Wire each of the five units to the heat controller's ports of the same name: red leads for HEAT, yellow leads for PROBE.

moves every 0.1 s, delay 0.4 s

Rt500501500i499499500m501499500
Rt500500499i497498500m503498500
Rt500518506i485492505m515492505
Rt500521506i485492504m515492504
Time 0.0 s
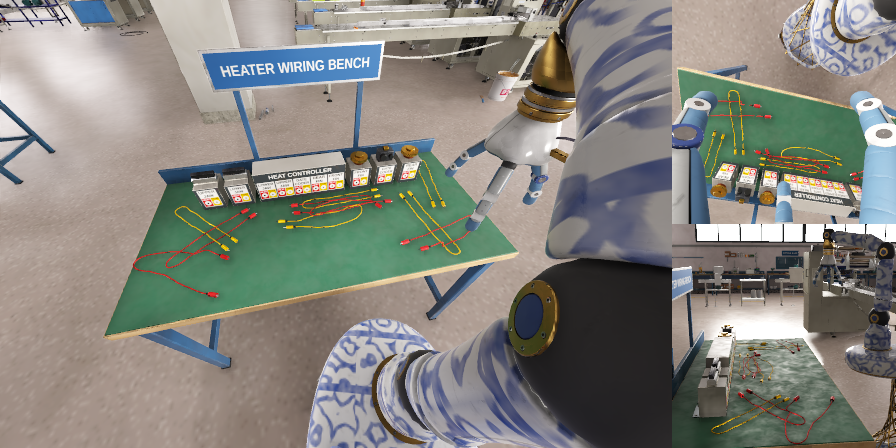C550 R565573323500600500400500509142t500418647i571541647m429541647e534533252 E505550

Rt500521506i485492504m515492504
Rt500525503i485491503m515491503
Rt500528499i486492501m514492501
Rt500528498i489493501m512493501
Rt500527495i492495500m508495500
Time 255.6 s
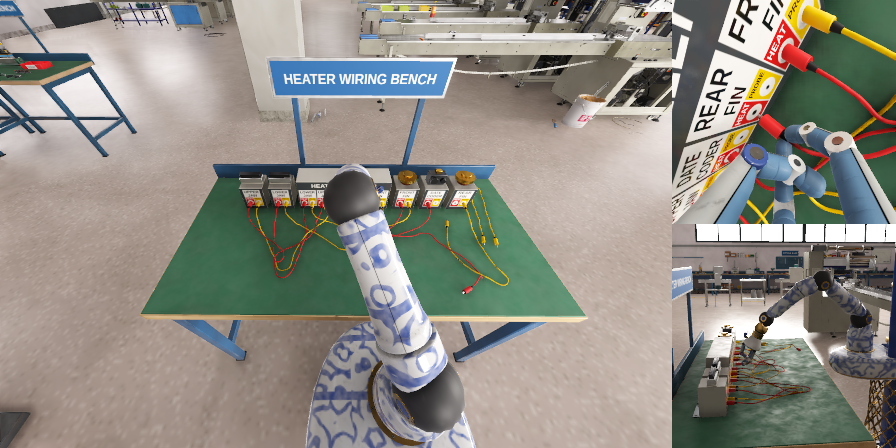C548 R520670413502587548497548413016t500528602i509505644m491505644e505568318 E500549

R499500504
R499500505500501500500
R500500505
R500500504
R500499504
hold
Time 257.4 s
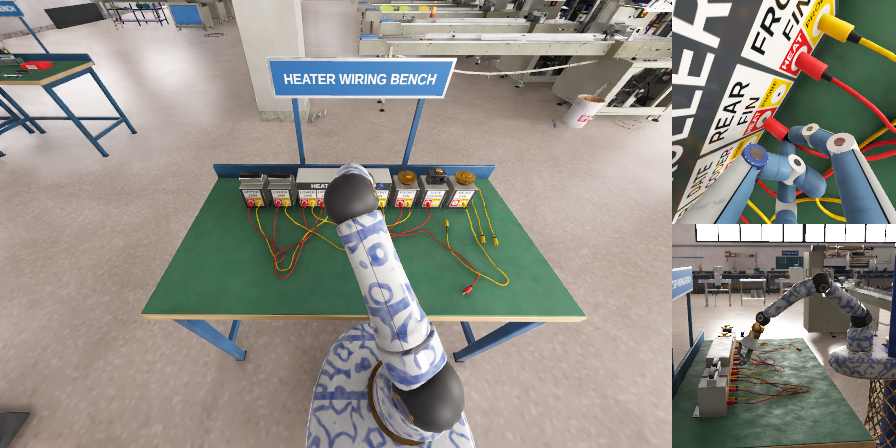C548 R520669418501588548499548412019t500528602i509509645m492509645e505571320 E500549

R501499509i493492496m507491495
R501499509t500499497i494491496
R501500508501500500500i493492496m508490495
Rm508490495
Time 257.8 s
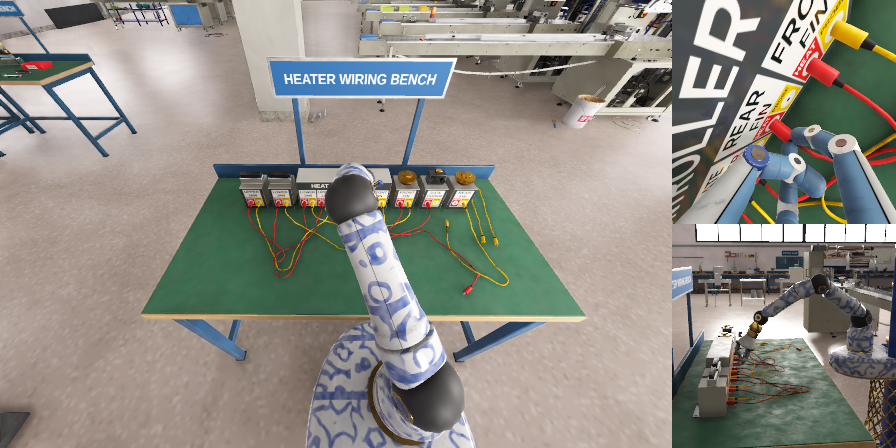C548 R520668420501588548499548412023t500528602i509512645m492512645e505572322 E500549

hold
hold
R501501503
R501502500
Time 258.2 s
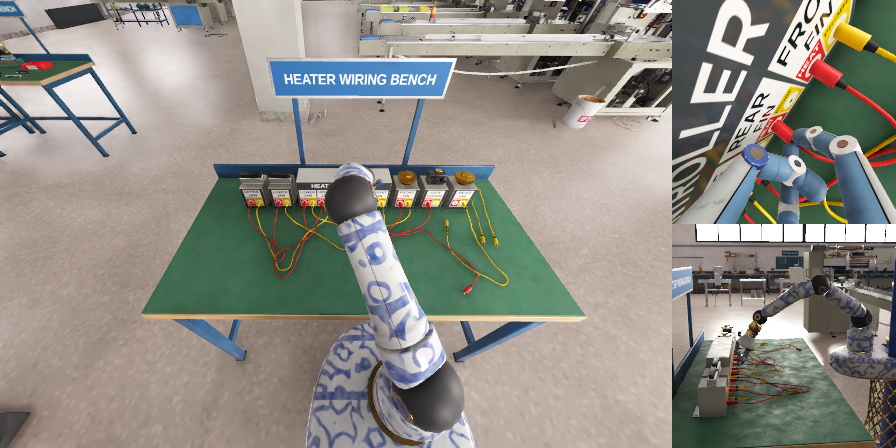C548 R520668421501588547499547412024t500527599i508514645m491514645e505572322 E500549

R501503496
R501503494
R500503494i493496496
R500502494i492500496m510498495
Ri491501496
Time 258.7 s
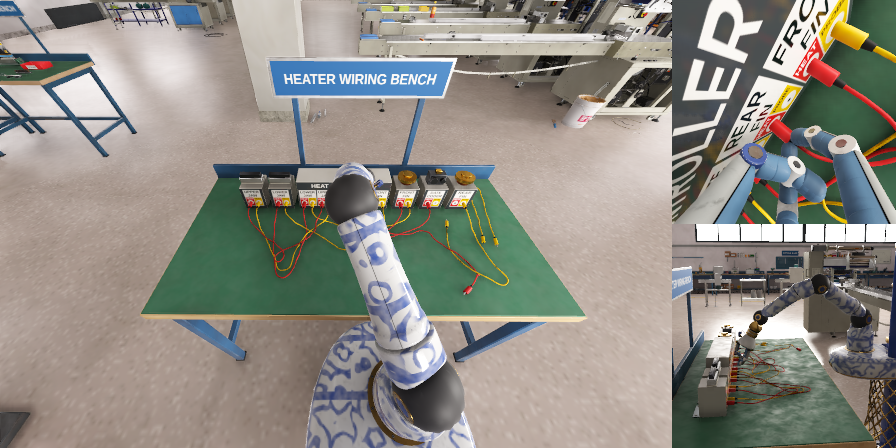C548 R520669419501588548499548412019t500527599i508510645m491510645e505571321 E500549

R501501497
Rt500501501i491501497m509500496
Ri491501496m510500495
Rt500501502i506504500m495503499
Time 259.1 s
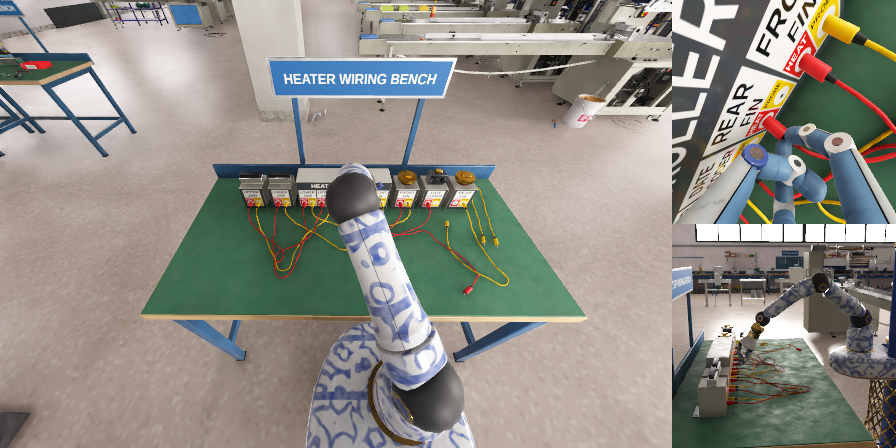C548 R520669417501587549499549413014t500527599i506506643m493505643e506570320 E500549

Rt500500502m494504499
Ri506503499
Rt500499498i508504500m493504500
Ri506502502m496502502
Ri503500503m498501503
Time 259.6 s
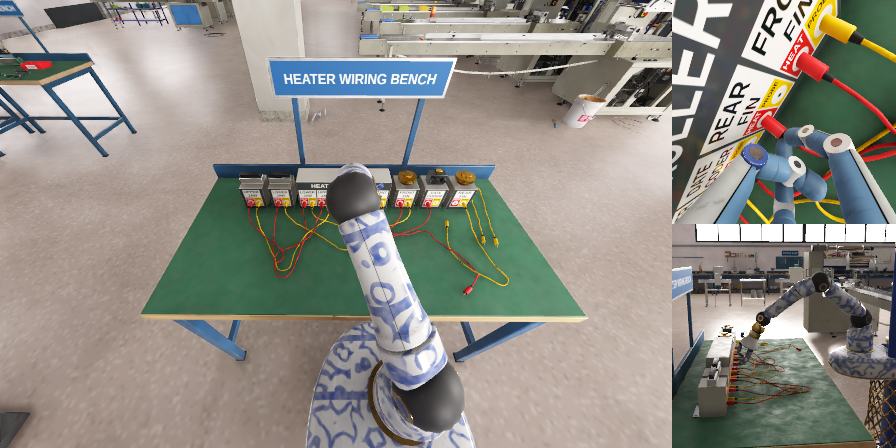C548 R520670417501587549499549413015t500528601i507506643m491505642e506570320 E500549

Ri499498502m502499502
Ri499498502m501499502
Rt500500501m501499502
Rt500501501
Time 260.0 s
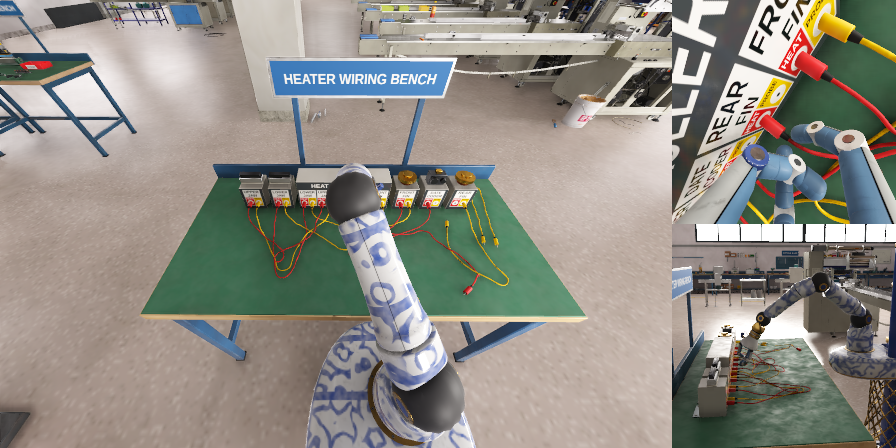C548 R520670416501587549499549413026t500527599i515510643m484509643e506570320 E500549

Rt500501502i500500501m500500501
Rt500501502
Rt500501502
R500499500
R500496497t500500501
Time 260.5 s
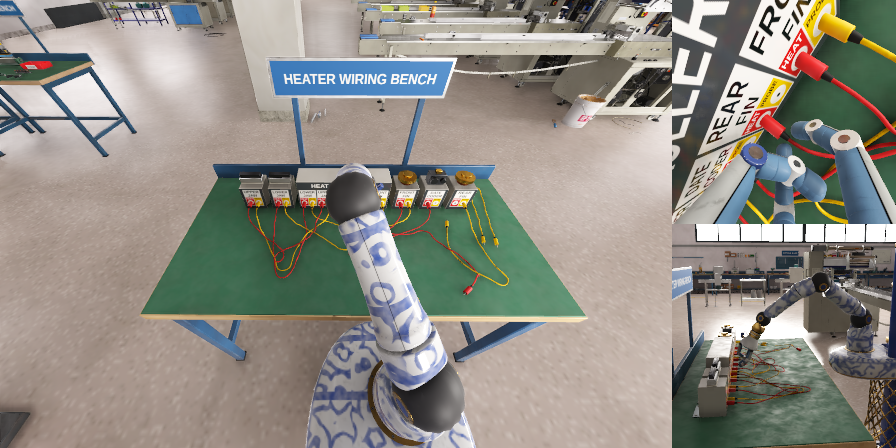C548 R520670416501587549499549413026t500528602i515509647m485509647e506570320 E500549

R500493494
R500487488
R500483485
R500483483
R500486484
R500492487
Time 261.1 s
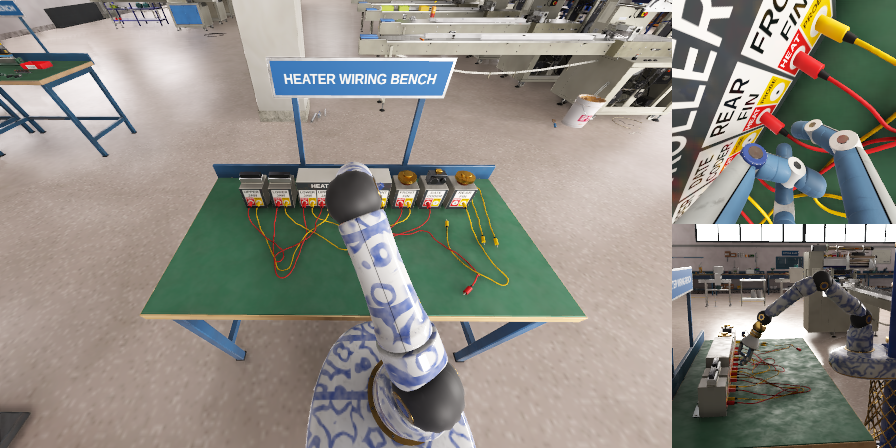C548 R520667414501587549499549413026t500528603i515509647m485509647e506566317 E500549

R500496491
hold
hold
hold
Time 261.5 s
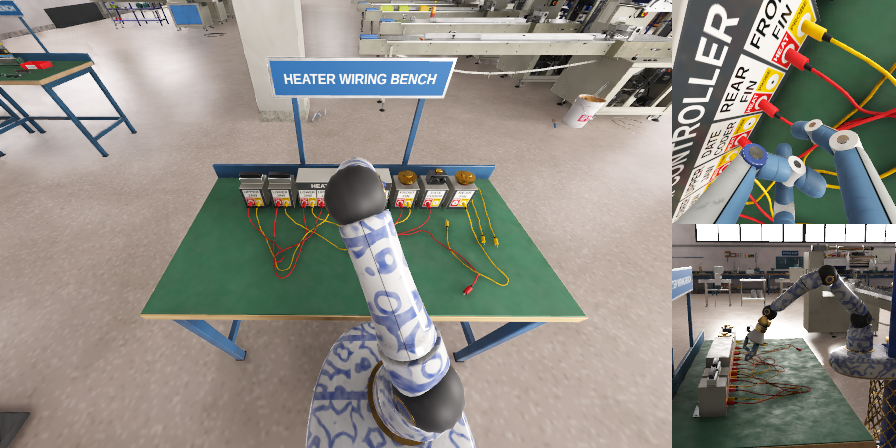C548 R520661408501587549499549413026t500529603i515509647m485509647e506560311 E500549

hold
R500500499 B500497500
B500489500
B500477500
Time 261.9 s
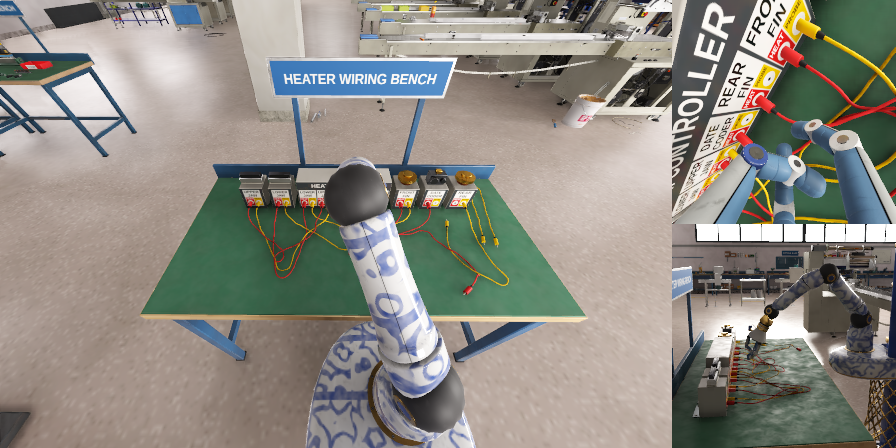C548 R520661407501587549499549413026t500528603i515509647m485509647e506560310 E500549

B501464500
B501454500
B501447500
B501443499
B501442499
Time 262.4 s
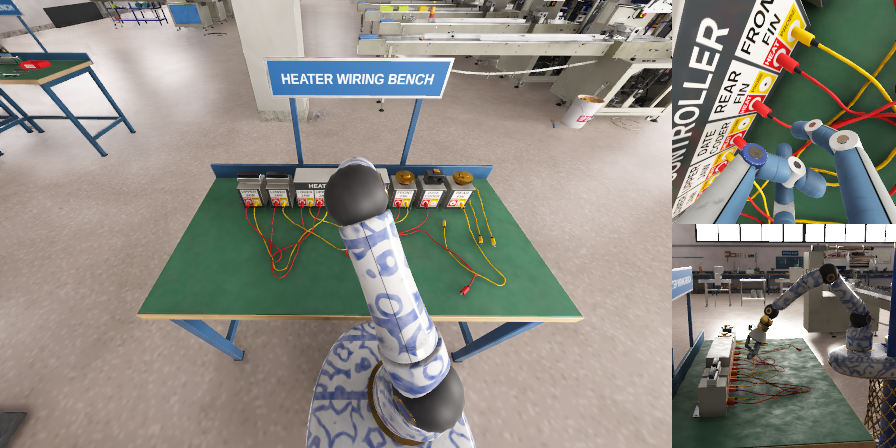C548 R520661406501587549499549413026t500529603i515509647m485509647e508560310 E500549

B501444500
B501448500
B500455500
B500465500
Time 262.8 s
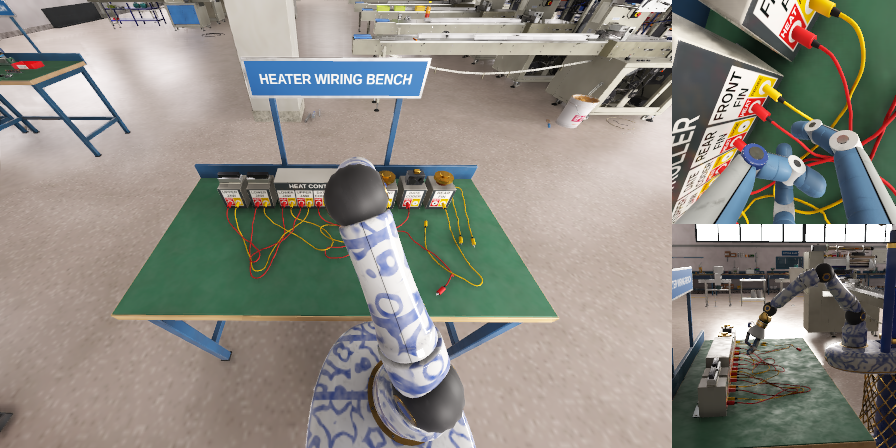C548 R520661406501587549499549413026t500528603i515509647m485509647e509560311 E500549

B500477500
hold
hold
hold
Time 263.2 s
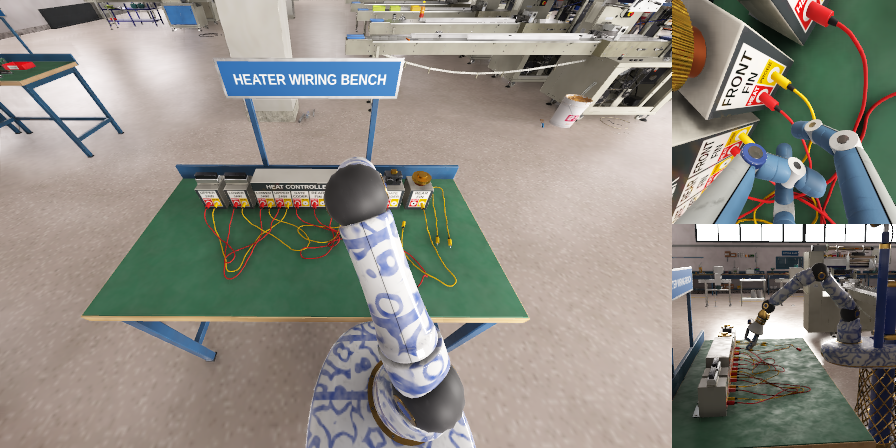C548 R520661406501587549499549413026t500528603i515509647m485509647e507560310 E500549

hold
hold
hold
hold
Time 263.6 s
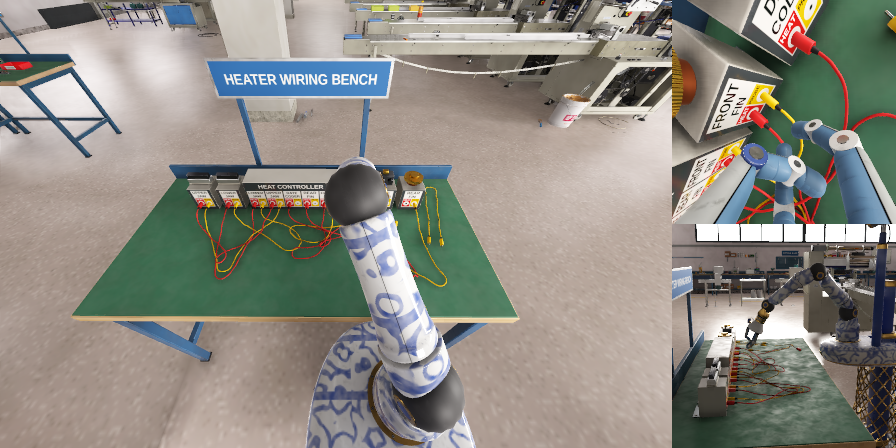C548 R520661406501587549499549413026t500528603i515509647m485509647e506560310 E500549

hold
R504500494
R508500487500499500500
R515500478500494500500
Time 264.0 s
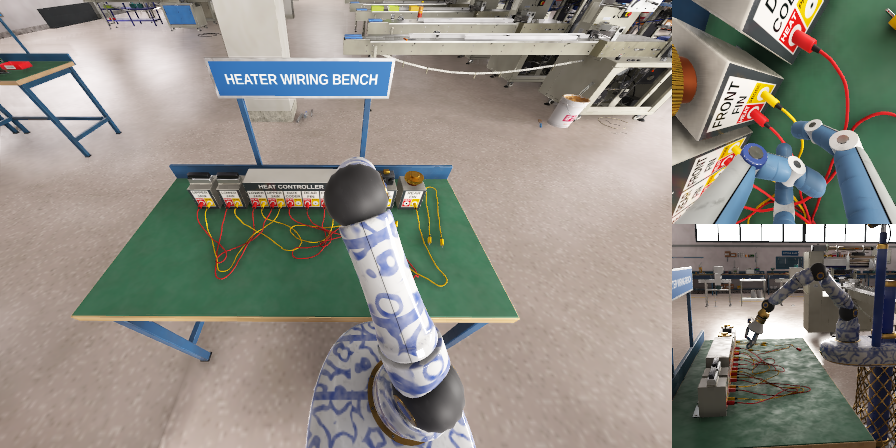C548 R520661406501587549499549413026t500528603i515509647m485509647e506560310 E500549

R520501471499488500500
R525501464499478501500
R527500461499470501500
R527499462500464501500
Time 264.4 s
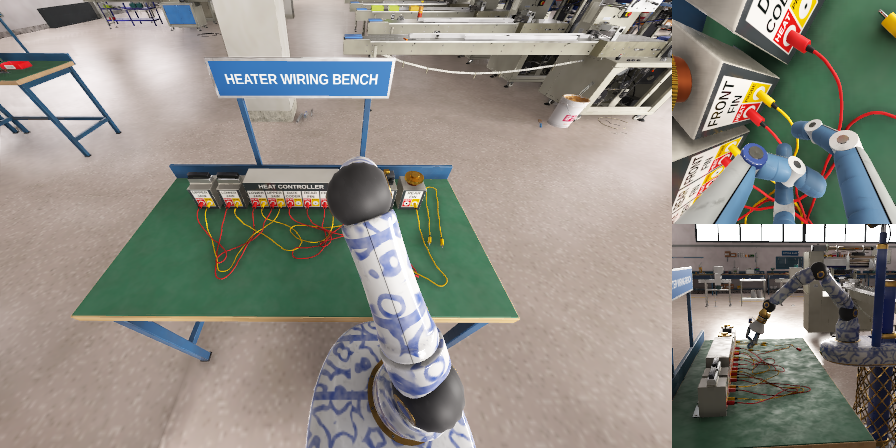C548 R522661403501587549500549413026t500529603i515509647m485509647e510556308 E500549

R524499465499460500500
R523500468499459500500
R522501469499458501500
R522501469498458501500
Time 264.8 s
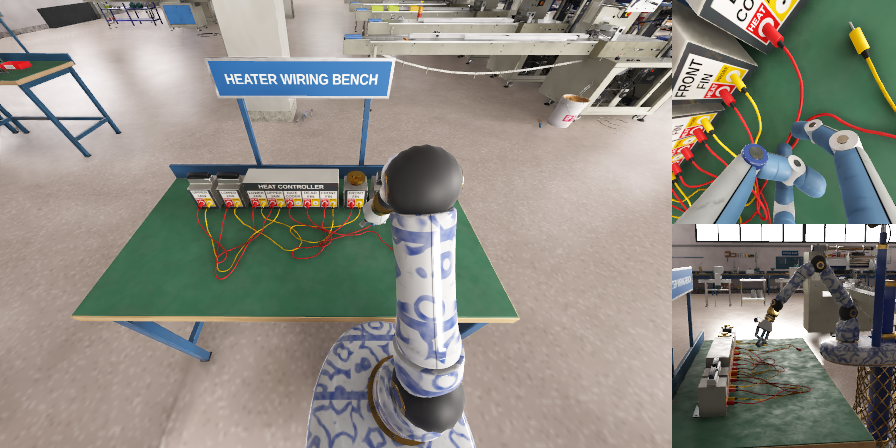C548 R532661388485588546529548417026t500528603i515509647m485509647e535547303 E500549

R522500470498458500500
R521500471498459500500
R521501470498458500500
R521501470498458500500
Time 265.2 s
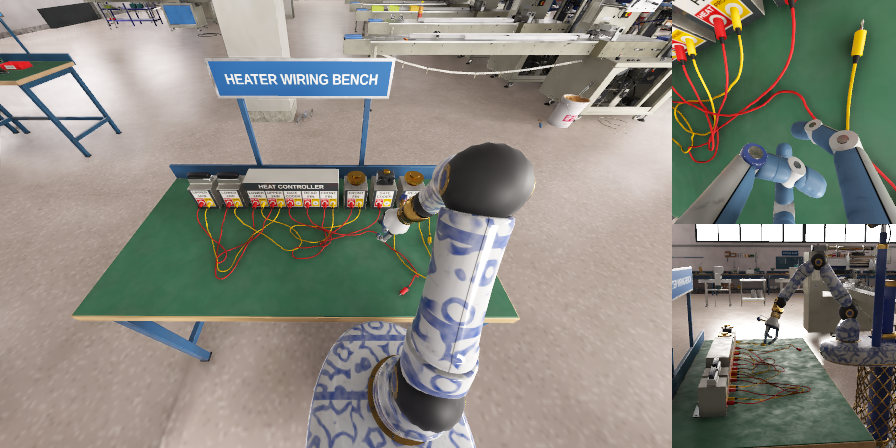C548 R540661374462588530570548447026t500529603i515509647m485509647e547547302 E500549

R521502469498459500500
R521502467499460500500
R521503465499461500500
R519504465498466500500
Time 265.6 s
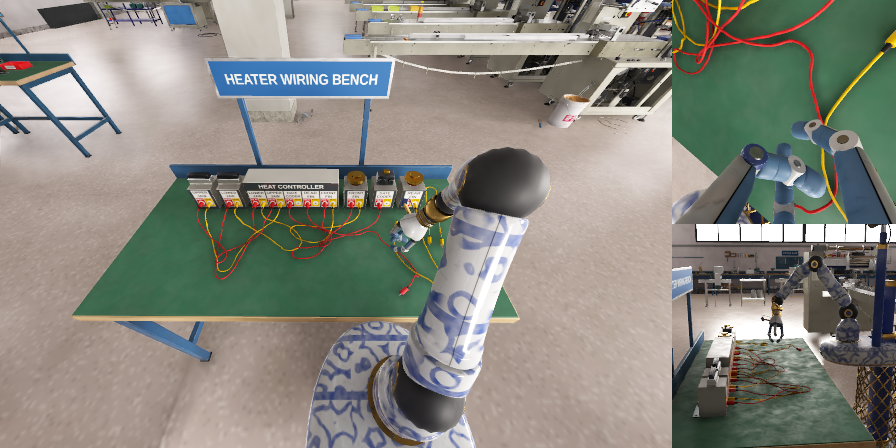C548 R548661361453588504588547495026t500528603i515509647m485509647e553551305 E500549

R517506466498472499500
R512510470499479499500
R506513476499485499500
R500513484499492500500
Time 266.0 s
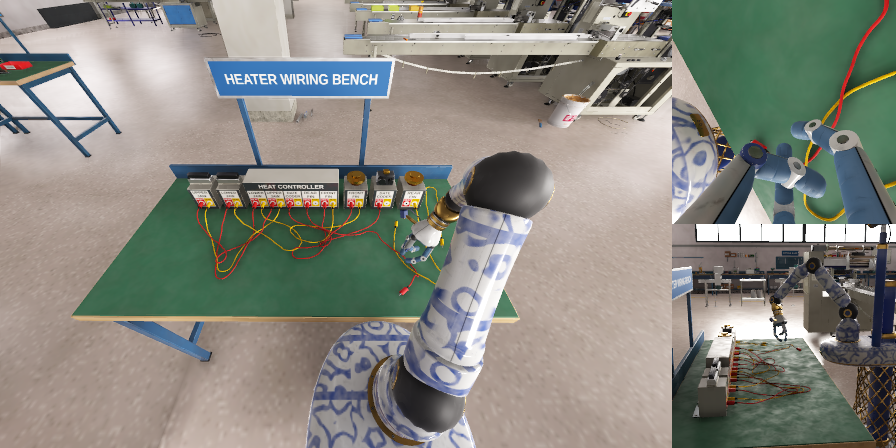C548 R557662347458588479577547543026t500528603i515509647m485509647e556552306 E500549

R497510492
R497505496
R499502499
hold
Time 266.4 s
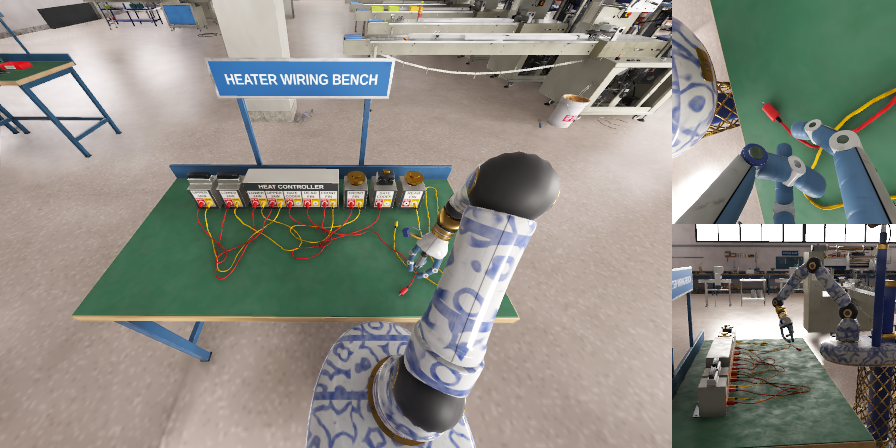C548 R561666336466588468563547562026t500528603i515509647m485509647e557552306 E500549

hold
R498502497500502499500
R496505494500504499500
R495510491500507500500
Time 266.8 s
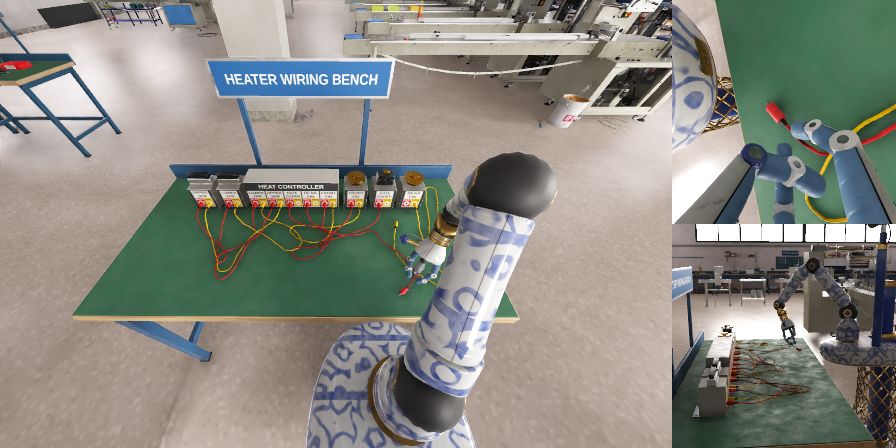C548 R560668334466588467563547562026t500528603i515509647m485509647e557552306 E500549

R495515491500510500500
R496517493500508500500
R498515496500504500500
R499511499
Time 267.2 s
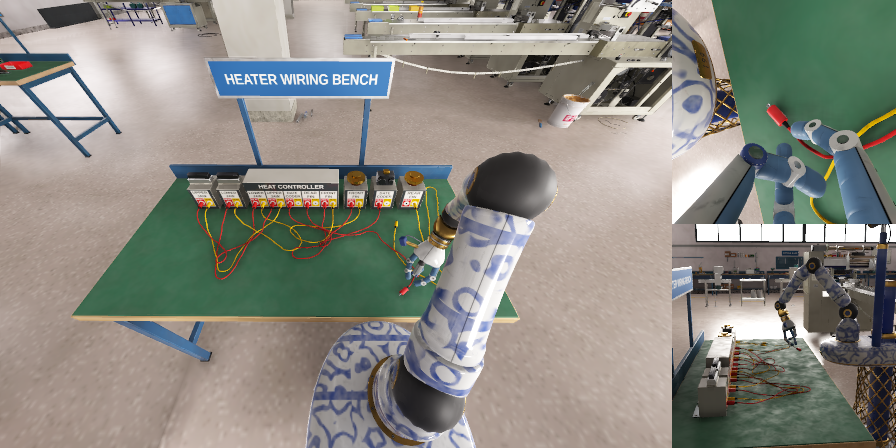C548 R559671332465588469566547558026t500529603i515509647m485509647e557552306 E500549

R500507500
Ri501502501
R499504499i502505502m498505502
Ri503509503m497508503
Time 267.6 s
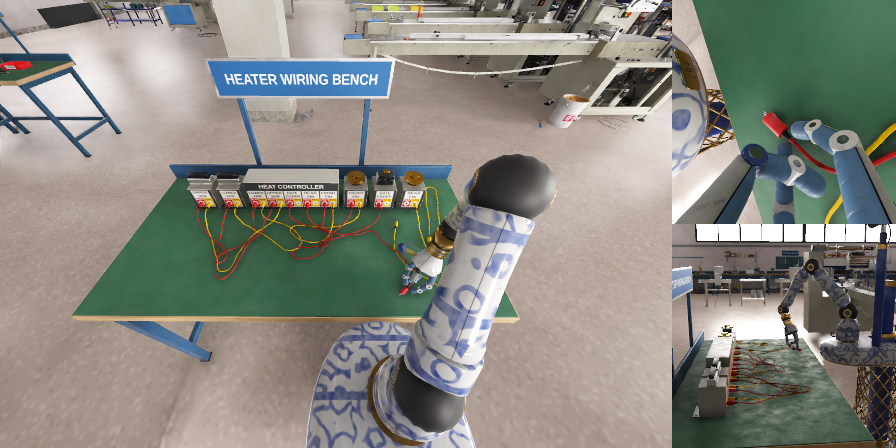C548 R558676330463588472571547553024t500528603i514507646m485507646e558554307 E500549

Ri504512504m496511504
Ri491502500m509501500
Rt500500499i486496493m514496493
hold
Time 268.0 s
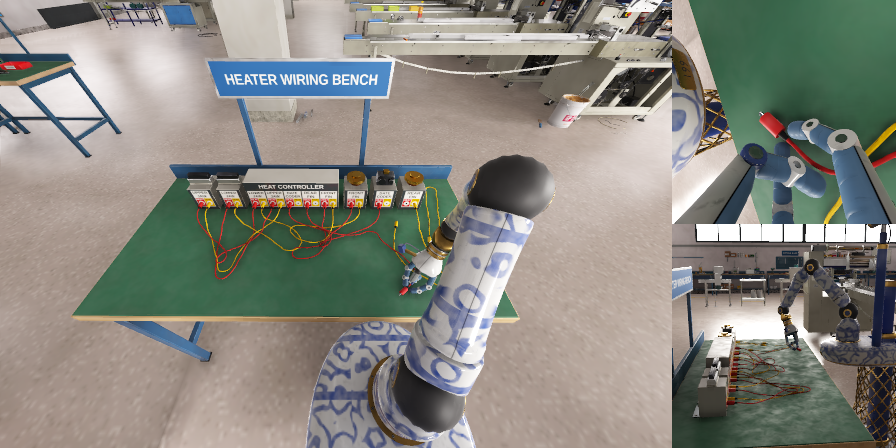C548 R558677330463588472571547553023t500528603i514506645m486506645e559554308 E500549

Ri495498496m505498496
Rt500500501i494498496m506498496
hold
Rt500499498
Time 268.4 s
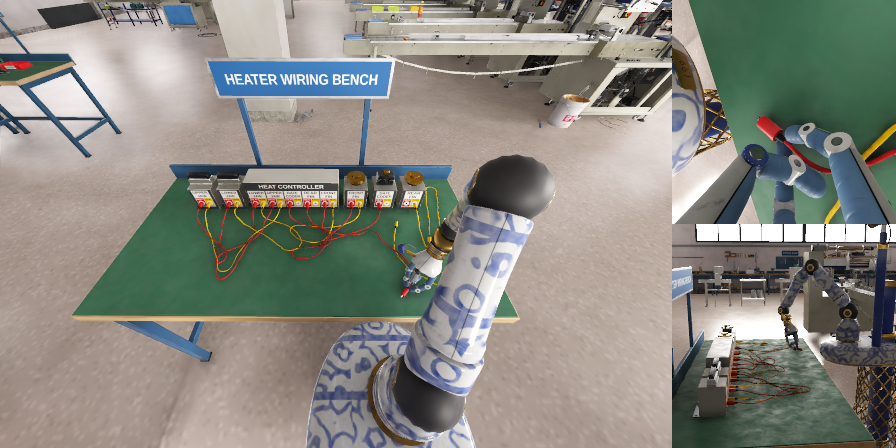C548 R557678330463588472571547553011t500528602i505504642m495504642e559555308 E500549

hold
Rt500499497
hold
hold
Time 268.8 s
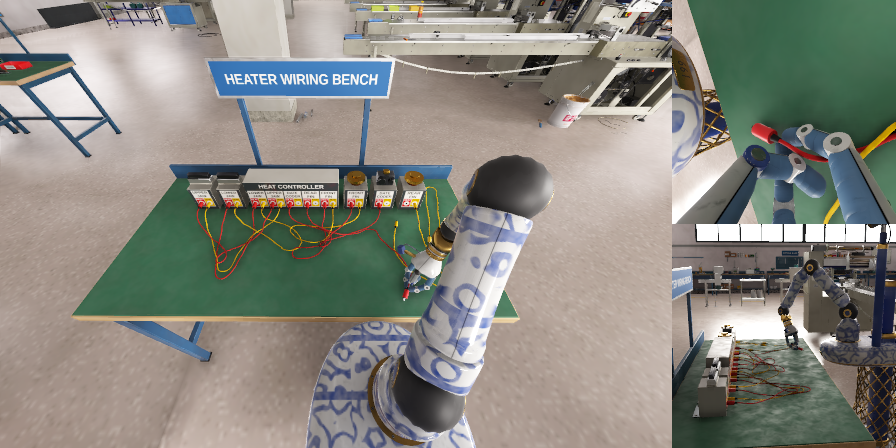C548 R557678330463588472571547553011t500528602i506503642m494503642e559555308 E500549

hold
Rt500500501i510507505m491507505
Rt500501502i509506505m491506505
Rt500501502
Ri512508505m487508505
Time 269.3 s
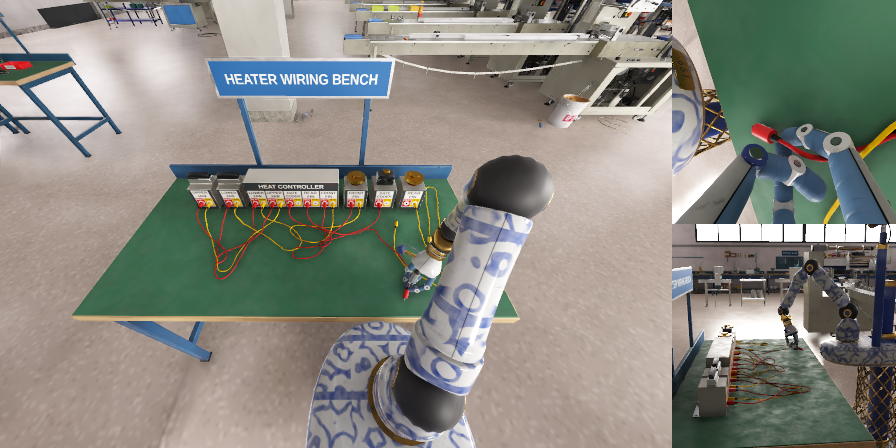C548 R557678330463588472571547553011t500527599i506503642m494503642e559555308 E500549

Rt500500498i513508505m487509505
Ri513509505
Rt500499498i512510505m488511505
Ri511511505m490511505
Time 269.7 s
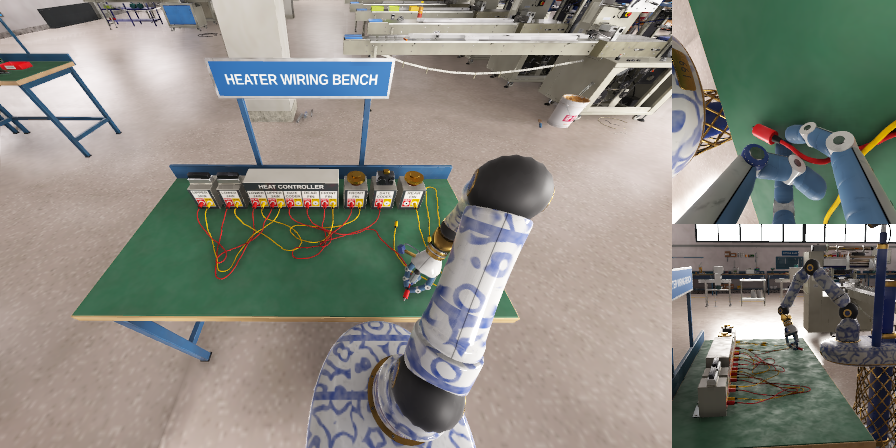C548 R557677330463588472571547553017t500528601i510505644m490505644e559555308 E500549

Ri510512504m491512504
hold
hold
hold
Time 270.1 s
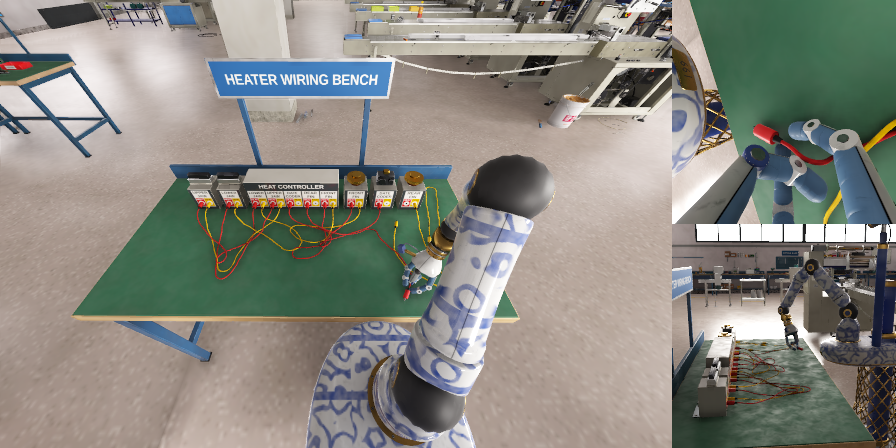C548 R557677330463588472570547553024t500527599i514507645m486507645e559554308 E500549

R500504498500495500500
R500504496500490500500
R500506496499488500500
R500508496499490500500t500501503i495498501m501499502
R499509497499494500500i494497501m503496501
Rt500501503i493499501m505495501
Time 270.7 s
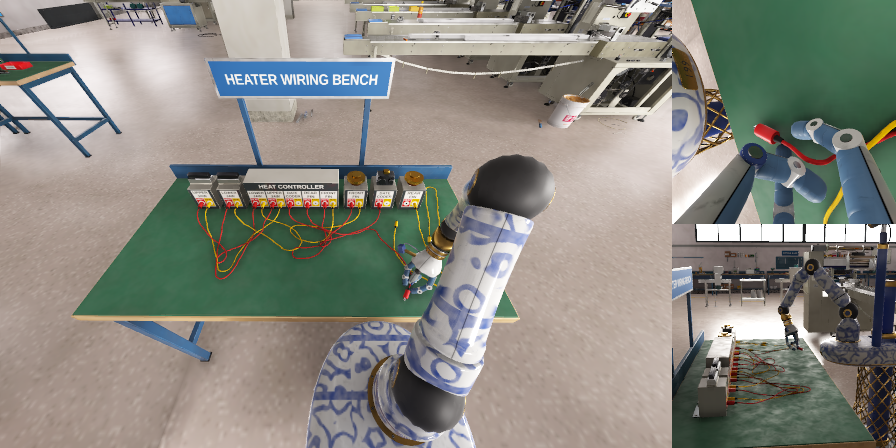C548 R557677330464588470568547556026t500527599i517509645m485509645e558554308 E500549

Ri492502500
Ri496508502m498506503
Ri501514504m492513506
R500503499
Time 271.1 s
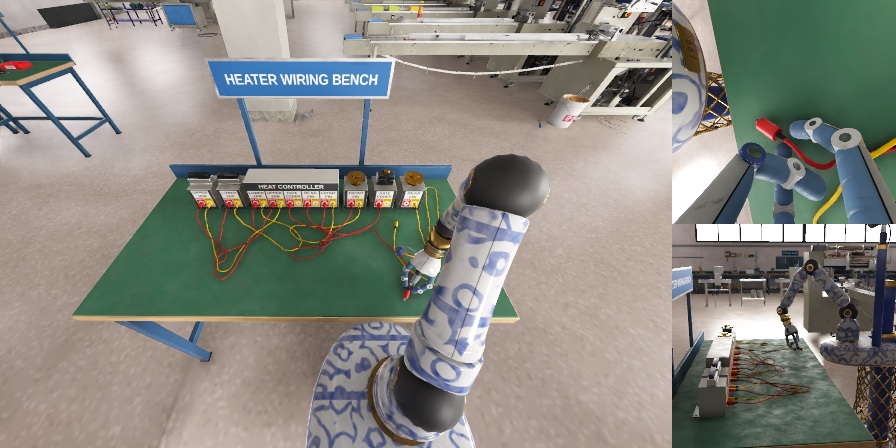C548 R558677329468588466561547564019t500528602i512504644m489504644e557555309 E500549

hold
Rt500499498i512507505m491509504
R501504500i513507506m491510504
R500502499t500499498i514506506m491512505
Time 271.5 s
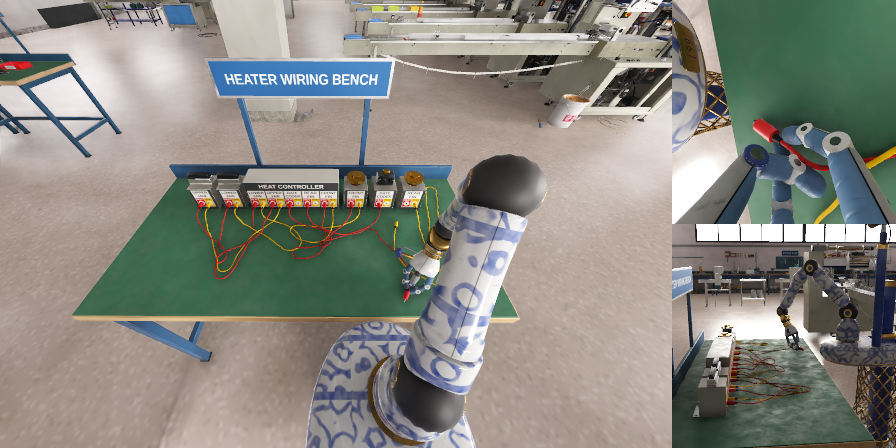C548 R557678329468588466561547564014t500528603i507504643m492502644e557555309 E500549

R499500498i513507506m490514506
R498501497i513509505m491514505
R498503496i512511505m490514505
R498506497
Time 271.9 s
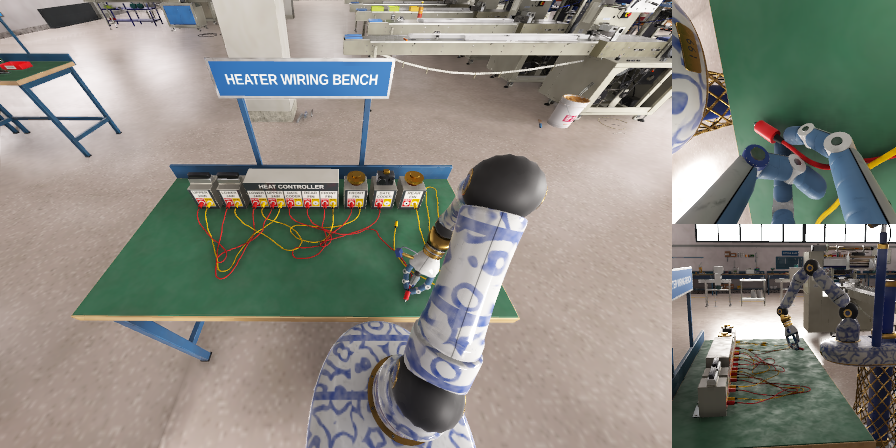C548 R558678329468588466561547564015t500528601i508504643m491504643e557555309 E500549

R499507498t500501502i502503502m492500503
R499508498i503504503m487499504
Rt500500499i504505504m484498505
Rt500499497i504509504m483501505
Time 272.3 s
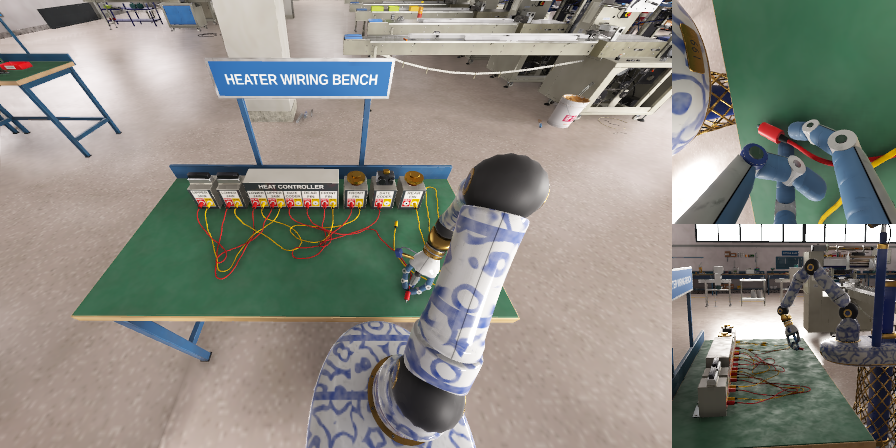C548 R557677328468588466561547564021t500528600i514507645m491509644e557554308 E500549

Ri506513505m486506505
R499505498i508517505m490513505
hold
hold
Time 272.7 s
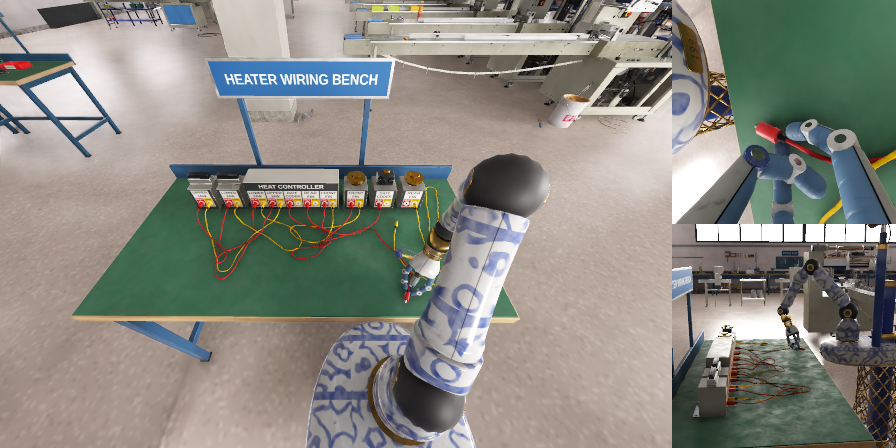C548 R557677328468588466561547564021t500528601i512504644m485502645e557554308 E500549

R500504499t500501501i504504503m504508501
R500503500t500501502i506505504m505510502
R500503500t500501503i506506504m506510502
Ri507507504m505510502
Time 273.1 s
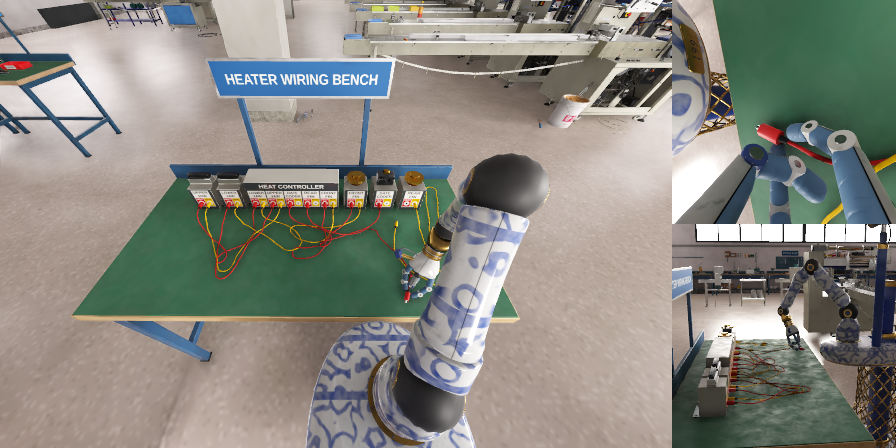C548 R557677327468588466561547564023t500527599i512506644m482503646e557554308 E500549

Rt500500502i507509504m503511503
Ri507511504m500513503
hold
R499504501t500499497i493497500m509495497
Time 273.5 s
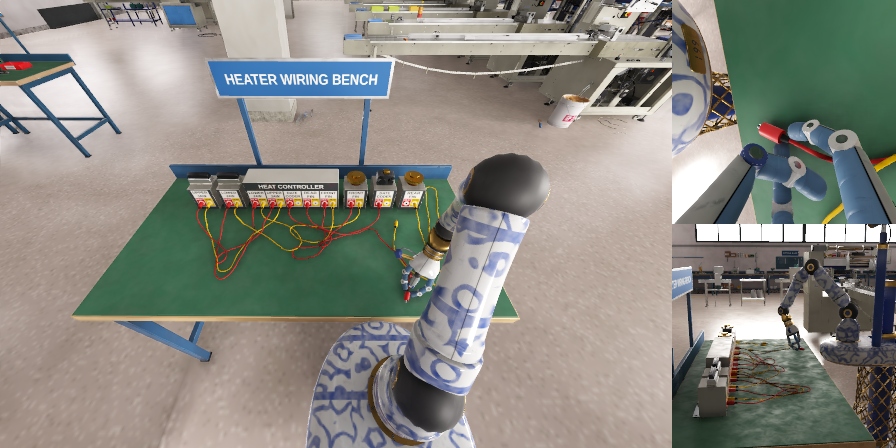C548 R557677327468588466561547563022t500528601i513506645m487505646e557554308 E500549

Ri487493493m513493493
Rt500500498i488494493m512493493
Ri493499496m507496495
Rt500500501i491501496m510496494
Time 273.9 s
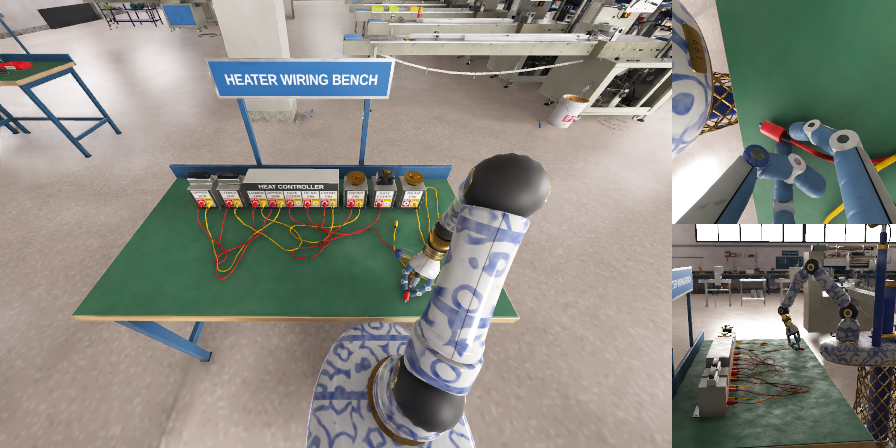C548 R557677327468588466561547563021t500528602i513507645m489506646e557554308 E500549

Rt500500501i493497496
Rt500500502
hold
Rt500500499m507499496
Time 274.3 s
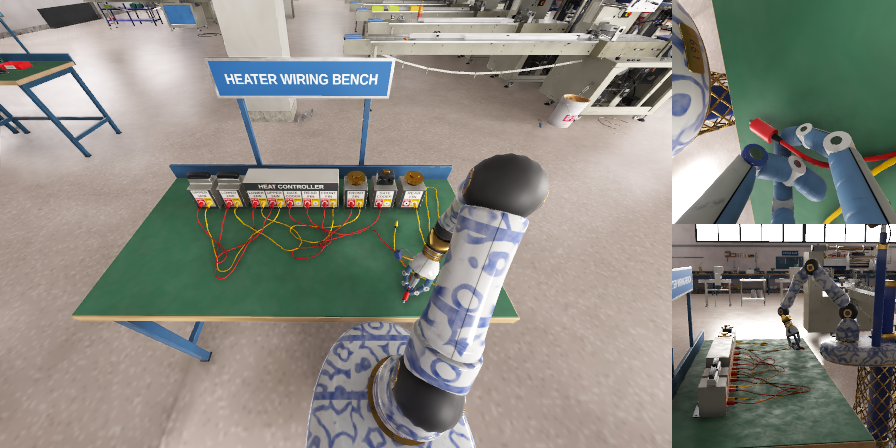C548 R557678327468588466561547564009t500528600i506503641m496500642e557554308 E500549

Rt500499497
hold
Rt500500499
hold
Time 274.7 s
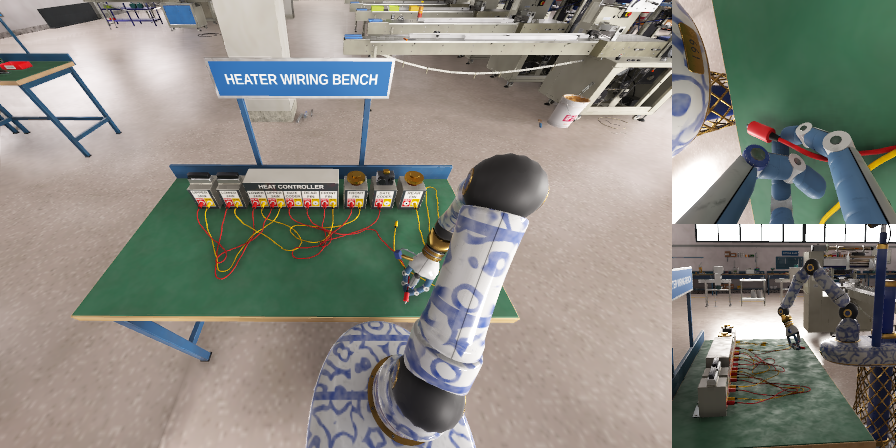C548 R557678327468588466561547564010t500528602i507501641m496498641e557554308 E500549

Ri507506505m493509506
Rt500500501i508507505m491510505
Rt500500502
Ri511509505m492508502
Ri511511505m492509503
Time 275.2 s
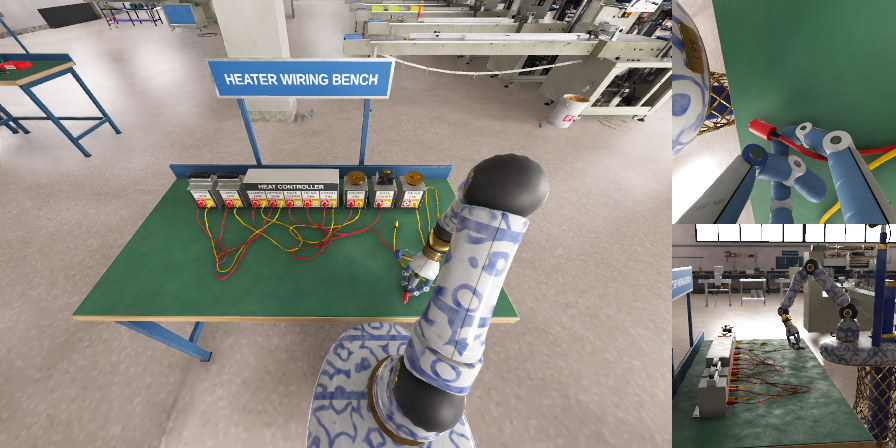C548 R557678327468588466561547564010t500528599i507501642m496498641e557554308 E500549

Rt500500498i511512505m491511504
Ri510513505m489512505
Ri510514505m489513505
Ri509515505
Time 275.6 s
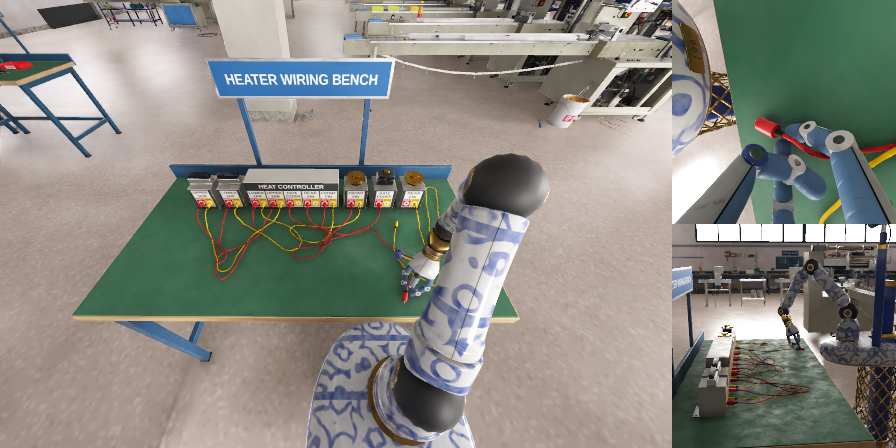C548 R557677327468588466561547564018t500528601i511505644m490505644e557554308 E500549

hold
hold
hold
hold
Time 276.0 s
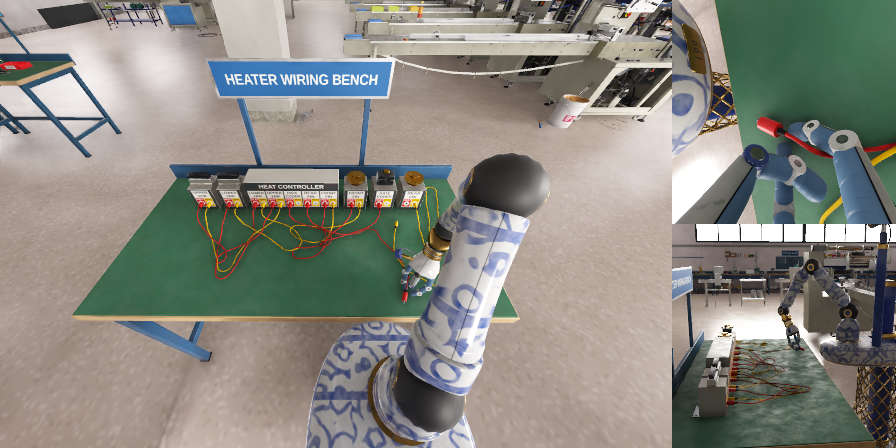C548 R557677327468588466561547564023t500528599i513507645m487508645e557554308 E500549

hold
hold
hold
hold
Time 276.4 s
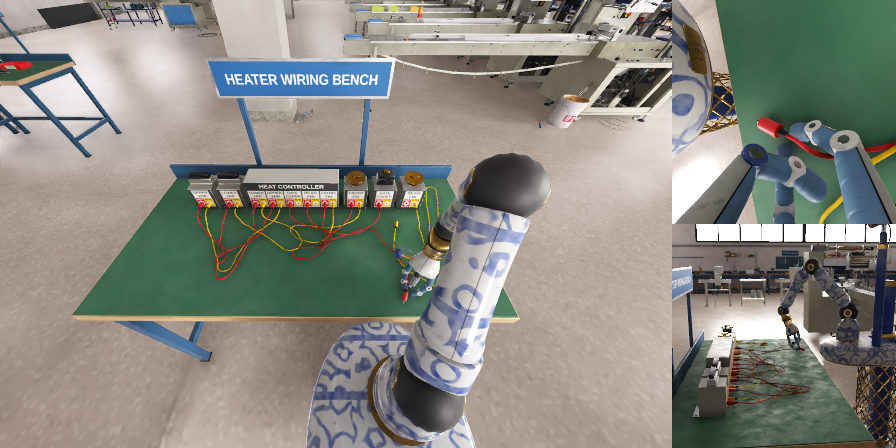C548 R557677327468588466561547564024t500528599i513508645m486509645e557554308 E500549

R500503500503494497500
R498501499507487494500
R496501498512479492500
R496501497515475491500
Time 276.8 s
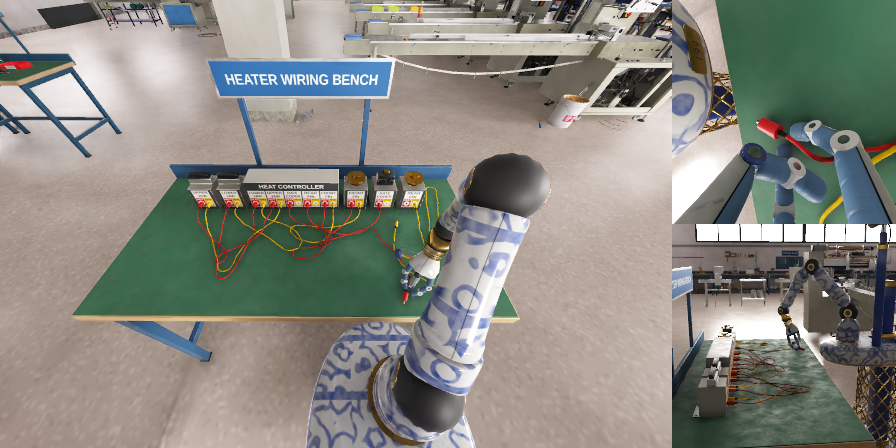C548 R557677327468588466561547564024t500528599i513508645m486509645e557554308 E500549

R497503498513479493500
R498505499509486495500
R499505501504493498500
hold
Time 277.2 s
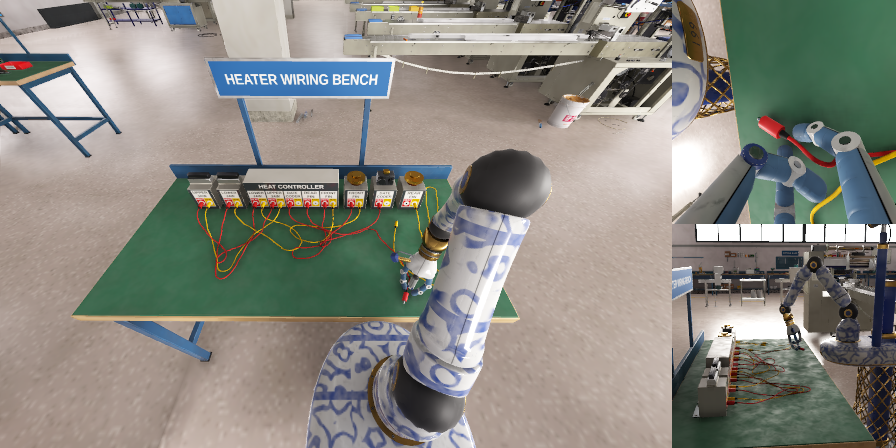C548 R556676326482594472549534580029t500528599i513513646m483511647e550548302 E500549

hold
hold
R500503501
hold
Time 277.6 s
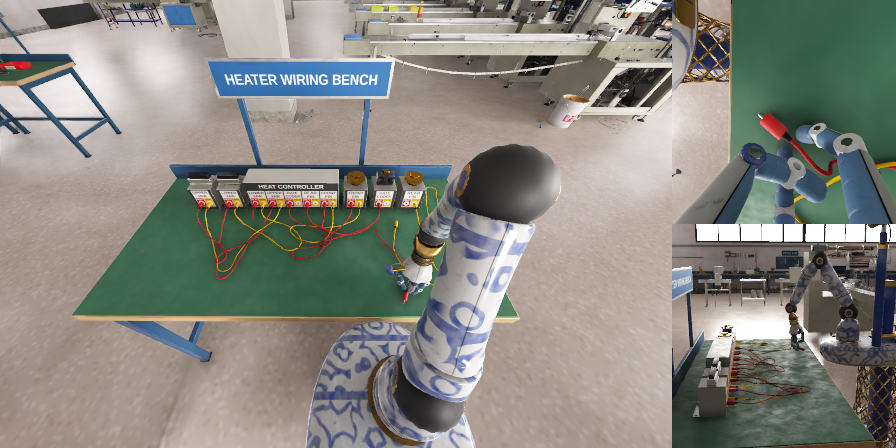C548 R556676326493598480536521591031t500528599i513515646m481512647e548545299 E500549

R500502501
R499501501500500500500
hold
R500502501t500501503i499486498m507491498
Ri495484497m507490498
